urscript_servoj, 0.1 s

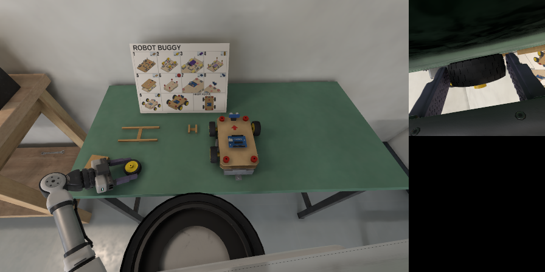R joints -113 41 79 96 73 98 81, 567 234 16, 36 -83 -42, 92 40 0, 68. Torso joints 653. Base. Head -7 54. Camera 242 -9 634, 58 -7 -81, -13 -99 0
servoj([-1.9691, 0.7164, 1.3845, 1.6723, 1.2706, 1.7138, 1.4121])
rq_move(96)
set_torso([0.653])
set_base([0.000, 0.000, 0.0000])
set_head([-0.1284, 0.9484])

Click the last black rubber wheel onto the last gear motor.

rq_move(198)
